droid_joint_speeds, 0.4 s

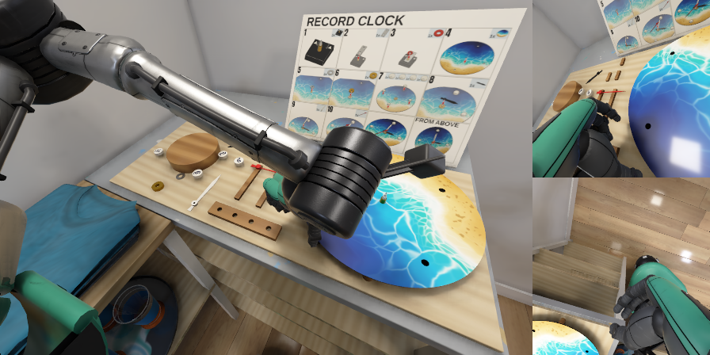R joints 127 124 -94 132 -66 91 -51, 338 -346 116, 40 82 -40, -17 -37 -92, 14, tips 15 32 125, 21 62 126, 4 62 126, -12 61 122, -28 64 109. L joints 130 32 -107 135 77 -99 136, 400 85 55, 0 0 -100, -81 -59 0, 55, tips 15 0 125, 15 -94 125, 6 -44 74, -10 -40 66, -21 -39 59. Torso joints 150. Base. Head 23 32. Camera 191 34 370, 62 33 -71, 38 -92 -10

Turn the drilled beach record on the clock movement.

[0.00, 0.00, -0.01, 0.00, -0.01, -0.01, 0.00, 0.85, 0.000, 0.000, 0.000, 0.000, 0.000, 0.000, 0.000, 0.000, 0.000, 0.000, 0.000, 0.000, 0.000, 0.000, 0.000, -0.04, -0.07, -0.10, -0.04, -0.08, 0.07, 0.05, 0.44, 0.000, 0.000, 0.000, 0.000, 0.000, 0.000, 0.000, 0.000, 0.000, 0.000, 0.000, 0.000, 0.000, 0.000, 0.000, 0.002, 0.000, 0.000, 0.000, 0.00, 0.00]
